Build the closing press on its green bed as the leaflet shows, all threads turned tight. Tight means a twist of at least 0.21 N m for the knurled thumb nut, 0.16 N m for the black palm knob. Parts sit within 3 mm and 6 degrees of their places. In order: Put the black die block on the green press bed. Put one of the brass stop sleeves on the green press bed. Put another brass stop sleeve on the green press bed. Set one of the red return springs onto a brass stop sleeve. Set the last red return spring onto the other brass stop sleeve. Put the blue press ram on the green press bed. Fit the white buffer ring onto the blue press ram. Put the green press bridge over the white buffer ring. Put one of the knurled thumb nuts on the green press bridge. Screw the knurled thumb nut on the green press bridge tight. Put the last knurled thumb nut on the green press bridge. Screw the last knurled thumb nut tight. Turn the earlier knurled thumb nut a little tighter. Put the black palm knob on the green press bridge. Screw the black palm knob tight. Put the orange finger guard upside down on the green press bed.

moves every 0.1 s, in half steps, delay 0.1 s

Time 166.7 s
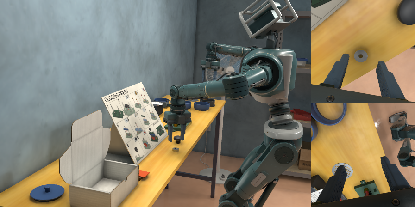C513 R585583779493599487587500450060e661539802 L526622607500600500590499543048e574549551

hold
hold
hold
hold
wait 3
L500514502
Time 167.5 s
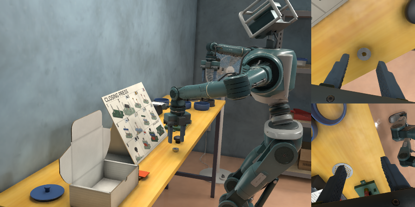C513 R585583779493599487587500450060e661539802 L526622606500600500590500543048e574549551

L499528504
L501538502
L501540502e485502511
L500536502e487502509
L498528501500500500500
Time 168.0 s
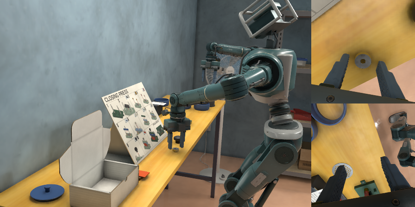C513 R585582779493599487587500450060e661538802 L526630607500600500590500543048e572550553

L502518499
L502506500
hold
hold
L500500500500500500460
L500500500500500500460
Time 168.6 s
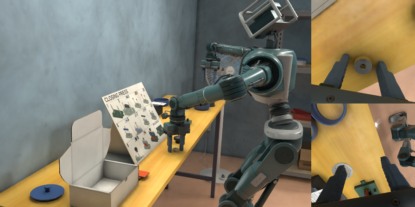C513 R585583779493599487587500450060e661539802 L526633607500600500590500543048e571550554

L500500500500500500460
L500500500500500500465
hold
hold
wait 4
L500488502500498500500
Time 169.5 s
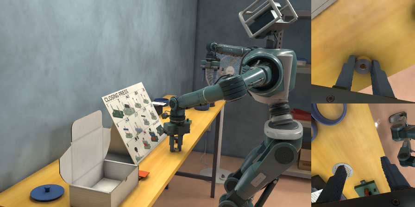C513 R585583779493599487587500450060e661539802 L526633607500600500590500543027e571551554

L501468506500496500500
L503452530500480500500
L506448567500454498500
L509450599500434498500
L509450613500424500500
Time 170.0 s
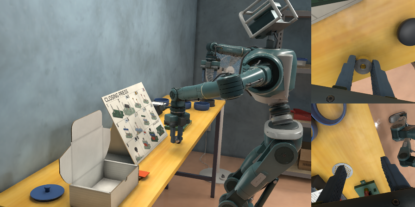C513 R585583779493599487587500450060e661539802 L527624616500600500578500562027e569550555

L510448620500418500500
L512448620500416500500e432492576
L512450618502418499500e437488583
L510448620502416500500e438482594
L510450618500416498500
